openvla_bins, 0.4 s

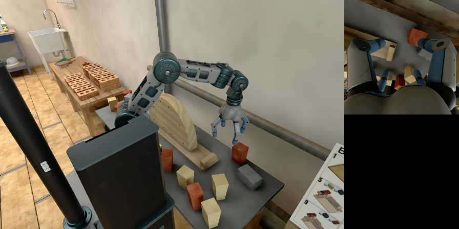R 265 83 968, 3 83 56, 18 55 -82, 110, tips 0 -64 157, 65 0 157, 0 65 157, -65 0 157. Base. Camera 821, -7 -83 -56

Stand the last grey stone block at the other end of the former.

171 194 96 131 188 164 175 128 128 128 128 128 128 128 128 128 128 128 128 128 128 128
